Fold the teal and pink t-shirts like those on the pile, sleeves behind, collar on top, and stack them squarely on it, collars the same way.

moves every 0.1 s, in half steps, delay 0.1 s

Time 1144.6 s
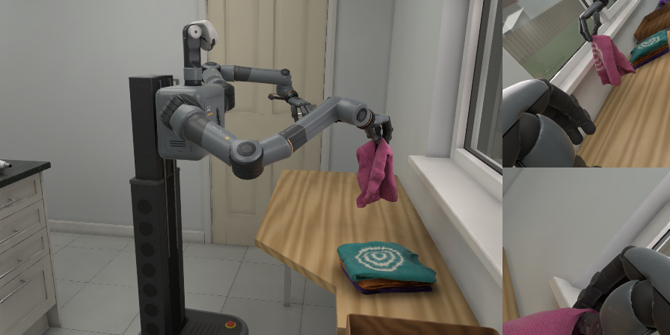C515 R608566604537587534564450559000t514544621i524556625m506558626r487549621e498567543 L558570730519594471448535578035t516479624i526427625m506427625r485427621e454518758

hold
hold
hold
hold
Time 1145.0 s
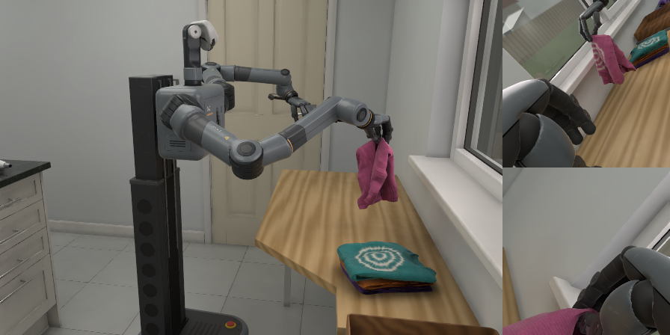C515 R608566604537587534564450559000t514544621i524556625m506558626r487549621e498567543 L558570730519594471448535578035t516479624i526427625m506427625r485427621e454518758

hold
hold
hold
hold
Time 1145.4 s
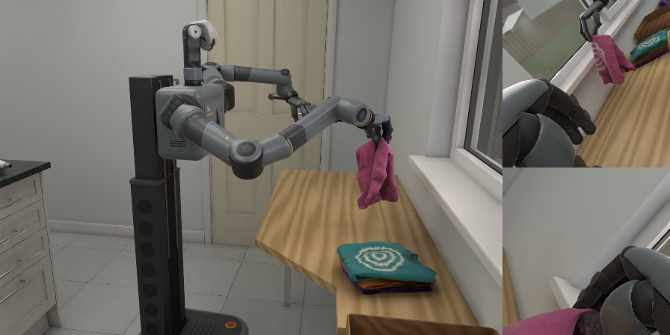C515 R608566604537587534564450559000t514544621i524556625m506558626r487549621e498567543 L558570730519594471448535578035t516479624i526427625m506427625r485427621e454518758

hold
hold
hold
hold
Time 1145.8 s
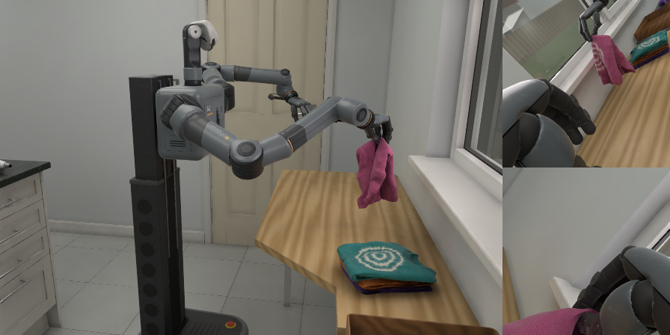C515 R608566604537587534564450559000t514544621i524556625m506558626r487549621e498567543 L558570730519594471448535578035t516479624i526427625m506427625r485427621e454518758

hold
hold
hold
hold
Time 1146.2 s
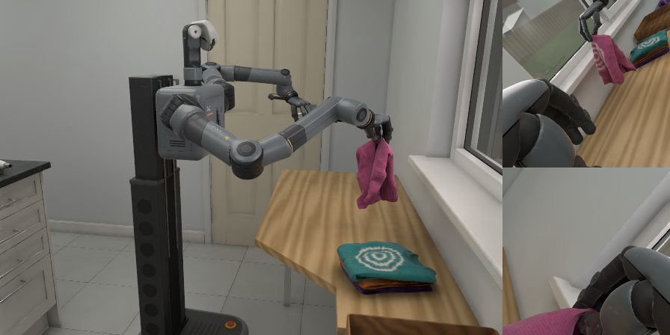C515 R608566604537587534564450559000t514544621i524556625m506558626r487549621e498567543 L558570730519594471448535578035t516479624i526427625m506427625r485427621e454518758

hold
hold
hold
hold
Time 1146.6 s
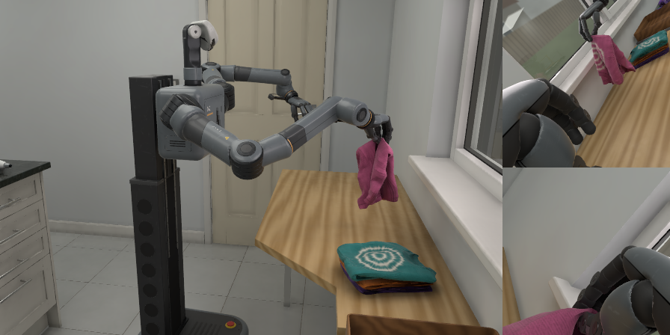C515 R608566604537587534564450559000t514544621i524556625m506558626r487549621e498567543 L558570730519594471448535578035t516479624i526427625m506427625r485427621e454518758

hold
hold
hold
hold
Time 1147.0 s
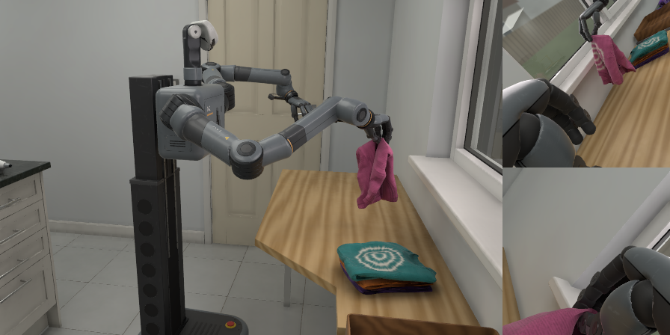C515 R608566604537587534564450559000t514544621i524556625m506558626r487549621e498567543 L558570730519594471448535578035t516479624i526427625m506427625r485427621e454518758

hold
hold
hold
R492500499498502500500
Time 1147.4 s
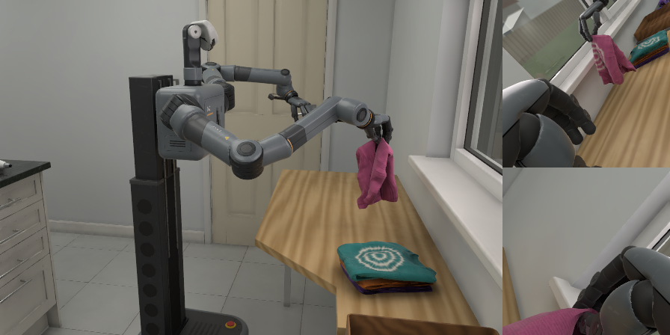C515 R608566604537587534564450559000t514544621i524556625m506558626r487549621e498567543 L558570730519594471448535578035t516479624i526427625m506427625r485427621e454518758

R484500499498504502500
R477502498499504504500
R477502498497504505500
R475502498496504503500
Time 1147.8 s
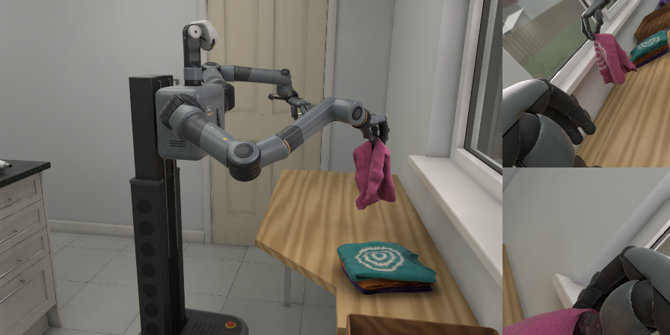C515 R604567604536588532566452558000t514544621i524556625m506558626r487549621e496568541 L558570730519594471448535578035t516479624i526427625m506427625r485427621e454518758

R473502499497504505500
R471504497497506505500
R469502497495506505500
R467504498495506507500
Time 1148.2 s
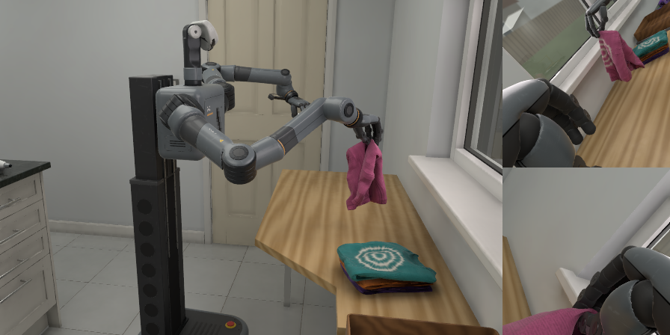C515 R598568603535590527570456556000t514544621i524556625m506558626r487549621e492569538 L558570730519594471448535578035t516479624i526427625m506427625r485427621e454518758

R465504498495506507500
R463506498495506507500
R463506498495506507500
R461506497495508507500
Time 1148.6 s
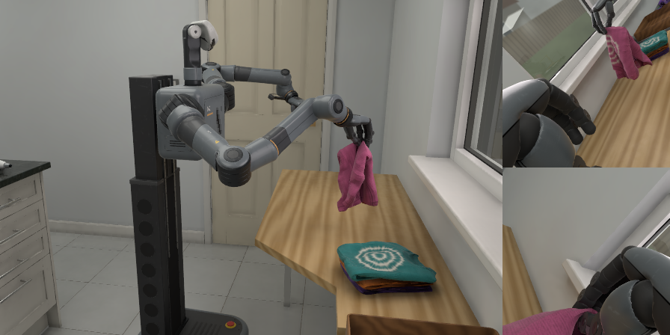C515 R590569602531592523575462554000t514544621i524556625m506558626r487549621e489570535 L558570730519594471448535578035t516479624i526427625m506427625r485427621e454518758

R459506497495508509500
R457508497495508509500
R457508497495508509500
R455508498493508509500
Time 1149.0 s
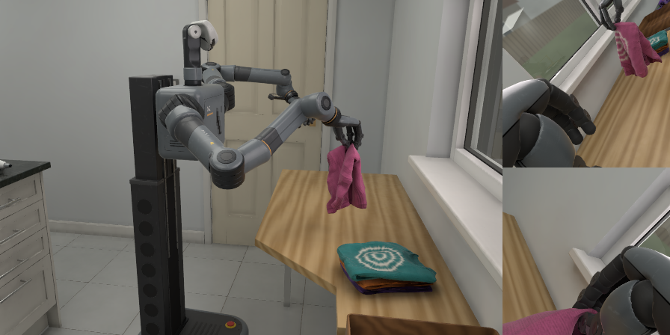C515 R581571601527595517580468551000t514544621i524556625m506558626r487549621e484571532 L558570730519594471448535578035t516479624i526427625m506427625r485427621e454518758

R455508498493508509500
R453510498494508511500
R453510498494508511500
R451510498496508511500
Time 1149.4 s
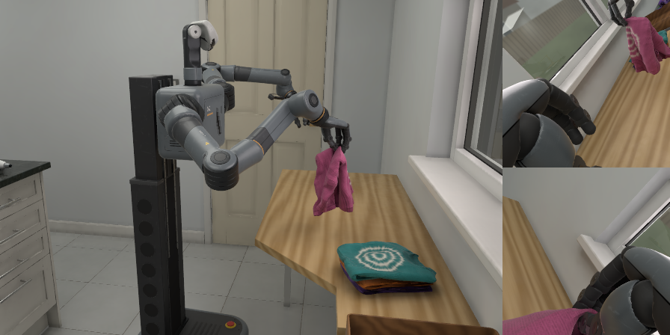C515 R571573600521597511585476547000t514544621i524556625m506558626r487549621e480571529 L558570730519594471448535578035t516479624i526427625m506427625r485427621e454518758

R447510499496510513500
R443512498494510513500
R439510498494508513500
R437512499494508513500
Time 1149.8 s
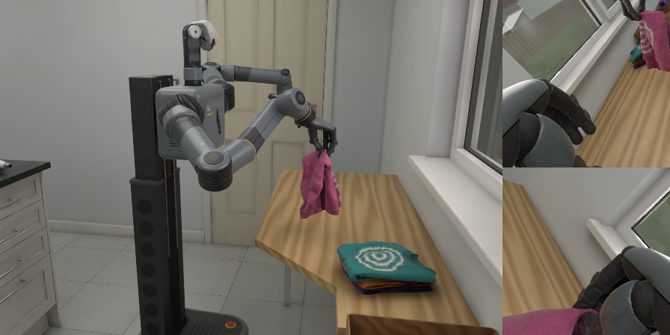C515 R558575600513599506590485541000t514544621i524556625m506558626r487549621e476571526 L558570730519594471448535578035t516479624i526427625m506427625r485427621e454518758

R437512499494510513500
R439514498494510513500
R443516500494508513500e489526508
R456514502496506511500e505600562
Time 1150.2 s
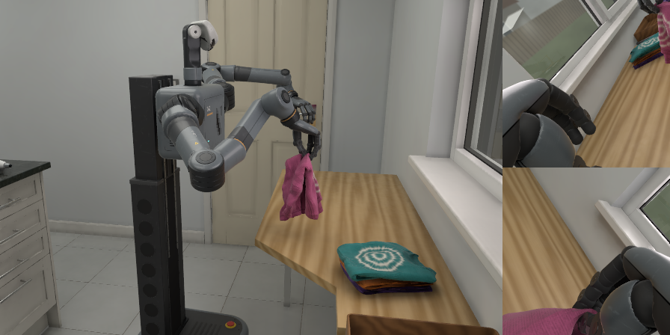C515 R544578599504600501594496535000t514544621i524556625m506558626r487549621e471570524 L558570730519594471448535578035t516479624i526427625m506427625r485427621e454518758

R467512500496506511500e516646617
R473516499496506513500e512626628
R478520500496506513500e502568581
R484526501496506513500e497524529
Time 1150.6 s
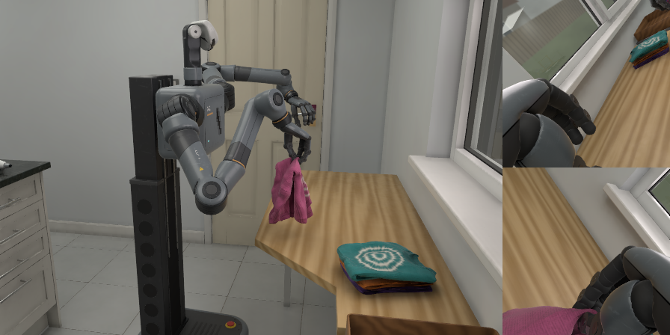C515 R537582599496600499595504531000t514544621i524556625m506558626r487549621e472594543 L559570730519594471448535578035t516479624i526427625m506427625r485427621e454518758

R494538499496506513500e493510505
R504544497496504511500e490508502
R512546500495504509500e490506502
R521542502497504507500e496502501
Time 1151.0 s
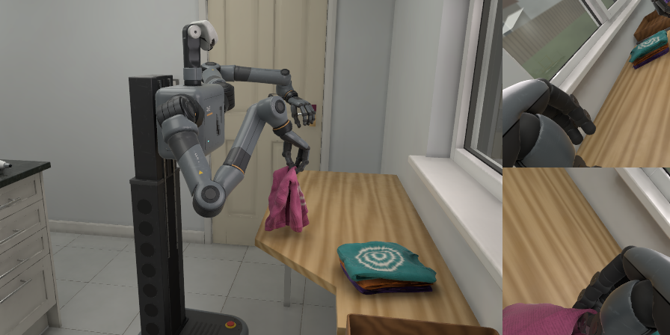C515 R536590598488599496595513527000t514544621i524556625m506558626r487549621e470598547 L558570730519594471448535578035t516479624i526427625m506427625r485427621e454518758

R531534505499504506500
R541528503499504504500
R547524502498504502500
R549522502500504502500
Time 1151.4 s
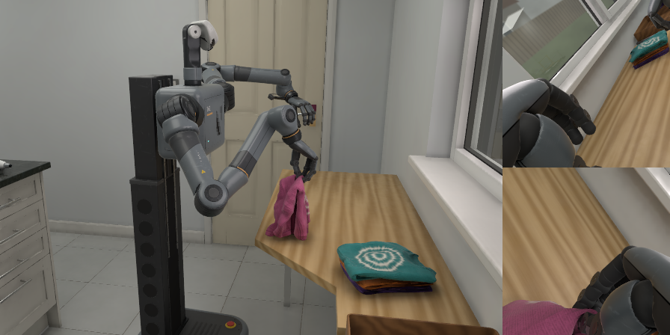C515 R543598599483598495596518523000t514544621i524556625m506558626r487549621e471598548 L558570730519594471448535578035t516479624i526427625m506427625r485427621e454518758

R545522502501504504500
R541522503499504504500
R535522502499504504500
R533520502498504502500
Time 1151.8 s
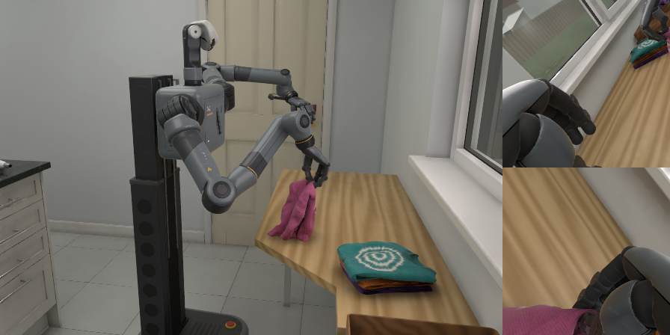C515 R553603600480598495596521521000t514544621i524556625m506558626r487549621e477596550 L558570730519594471448535578035t516479624i526427625m506427625r485427621e454518758

R531520503498504502500
R529518501501502504500
R527516501501502504500
R525514502499502504500
